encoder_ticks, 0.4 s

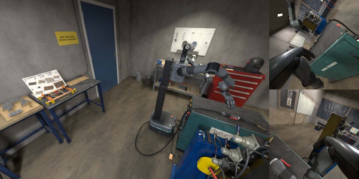R joints 113 61 -125 97 -110 77 -38, 599 -295 173, 30 -9 -95, 20 -97 15, 91, tips 16 -7 124, 28 99 125, 6 103 125, -18 103 121. L joints -5 97 -20 113 -33 32 74, 484 267 156, 41 -11 -90, -20 96 -21, 82, tips 17 0 124, 28 -98 125, 6 -100 125, -17 -99 121. Torso joints 704. Base. Camera 28 -1439 822, -35 78 -53, 90 43 3
3331,2737,626,3148,801,2921,1615,91,16,-7,124,28,99,125,6,103,125,-18,103,121,1991,3147,1824,3330,1671,2409,2885,82,17,0,124,28,-98,125,6,-100,125,-17,-99,121,704,0,0,2048

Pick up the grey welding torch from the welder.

3276,2641,682,2911,978,3004,1426,86,17,-6,124,28,98,125,6,99,124,-18,100,121,2332,3031,1539,3339,1427,2371,3128,50,17,-14,124,26,-77,125,6,-80,125,-16,-82,121,704,0,0,2048
